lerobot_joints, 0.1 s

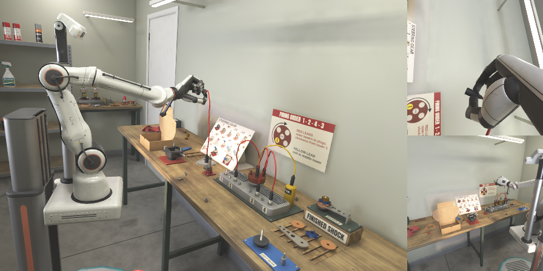R joints -13 -25 131 -24 -33 -15, 613 175 505, 97 -5 -22, 16 83 54, 3, tips 25 48 155, 26 81 157, 9 64 89, -15 62 79, -31 60 72. Torso joints 519. Base. Camera 231 -1145 681, 26 93 -27, 96 -25 8
{"j1.pos": -12.7, "j2.pos": -25.0, "j3.pos": 130.8, "j4.pos": -23.9, "j5.pos": -33.0, "j6.pos": -15.3, "grip.pos": 2, "thumb_x.pos": 25.4, "thumb_y.pos": 47.9, "thumb_z.pos": 154.5, "index_x.pos": 26.0, "index_y.pos": 80.6, "index_z.pos": 156.7, "middle_x.pos": 9.0, "middle_y.pos": 63.8, "middle_z.pos": 88.7, "ring_x.pos": -14.7, "ring_y.pos": 61.7, "ring_z.pos": 78.8, "little_x.pos": -31.5, "little_y.pos": 59.7, "little_z.pos": 71.5, "t1.pos": 519.2, "forward.pos": 0.0, "left.pos": 0.0, "turn_left.pos": 0.0}

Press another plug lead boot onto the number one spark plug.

{"j1.pos": -12.8, "j2.pos": -25.0, "j3.pos": 130.8, "j4.pos": -23.9, "j5.pos": -32.9, "j6.pos": -15.5, "grip.pos": 0, "thumb_x.pos": 25.1, "thumb_y.pos": 56.0, "thumb_z.pos": 151.4, "index_x.pos": 27.7, "index_y.pos": 71.8, "index_z.pos": 151.9, "middle_x.pos": 9.0, "middle_y.pos": 63.8, "middle_z.pos": 88.8, "ring_x.pos": -15.0, "ring_y.pos": 62.0, "ring_z.pos": 78.0, "little_x.pos": -31.2, "little_y.pos": 59.5, "little_z.pos": 71.3, "t1.pos": 519.2, "forward.pos": 2.3, "left.pos": -12.0, "turn_left.pos": 0.0}
